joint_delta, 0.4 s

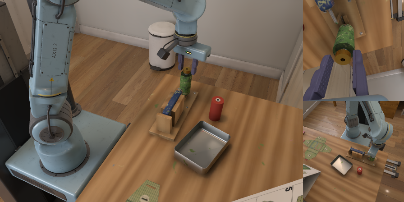R joints -41 11 5 106 -22 75 -56, 358 298 943, -1 -1 -100, -99 15 1, 34. Torso joints 346. Camera 559 -365 1419, -31 67 -67, 91 42 -1

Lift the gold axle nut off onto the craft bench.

R451517447475509509955500
